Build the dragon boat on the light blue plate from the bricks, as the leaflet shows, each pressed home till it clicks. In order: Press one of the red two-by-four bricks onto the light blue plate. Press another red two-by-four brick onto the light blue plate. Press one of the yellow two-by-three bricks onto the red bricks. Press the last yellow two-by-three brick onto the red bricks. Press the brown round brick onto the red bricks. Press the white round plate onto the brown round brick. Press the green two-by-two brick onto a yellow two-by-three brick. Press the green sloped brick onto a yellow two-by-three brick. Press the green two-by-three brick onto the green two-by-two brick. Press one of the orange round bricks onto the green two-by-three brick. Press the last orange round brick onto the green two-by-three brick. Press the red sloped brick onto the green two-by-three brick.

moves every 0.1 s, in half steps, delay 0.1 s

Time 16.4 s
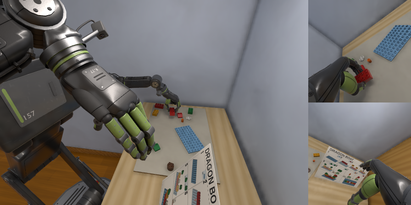C532 R489551306499600500591500459096t515488623i521606624m504606625r487607622l472604602e426529255 L535644453499600500400499503026t515473624i524433625m505433625r491460559l479460554e437602471

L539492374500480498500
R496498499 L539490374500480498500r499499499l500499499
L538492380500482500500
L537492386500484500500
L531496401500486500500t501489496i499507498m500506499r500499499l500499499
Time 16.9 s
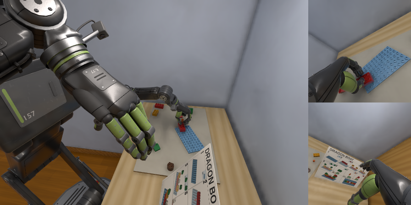C532 R489551306499600500591500459096t515488623i521606624m504606625r487607622l472604602e426529255 L546643419500600500401500485000t517454618i522444622m505444621r490459557l478459552e456611451

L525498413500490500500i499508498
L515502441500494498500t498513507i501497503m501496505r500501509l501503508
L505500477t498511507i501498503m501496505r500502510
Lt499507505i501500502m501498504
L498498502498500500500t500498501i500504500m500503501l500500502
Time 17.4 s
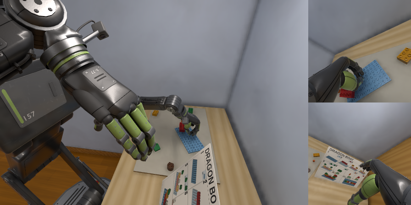C532 R489552306499600500591501459096t515488623i521606624m504606625r487607622l472604602e426529255 L552643401500600501403500476002t515460623i523442625m506444624r490460564l479461558e465614434

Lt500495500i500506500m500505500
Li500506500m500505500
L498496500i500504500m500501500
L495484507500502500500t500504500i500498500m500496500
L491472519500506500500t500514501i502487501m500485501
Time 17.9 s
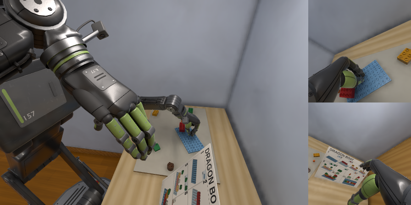C532 R489551306499600500591501459096t515488623i521606624m504606625r487607622l472604602e426529255 L552643401500600500403500476000t515458625i524448626m506448626r490460566l479461560e465614435

L485476546500518500500t500522500i500481501m500481500
L477488571500534500500t500520499i500481499m500483499
L474498579500542500500t500512499i499487499m500489499
L478502570500538498500
L482502552500528498500
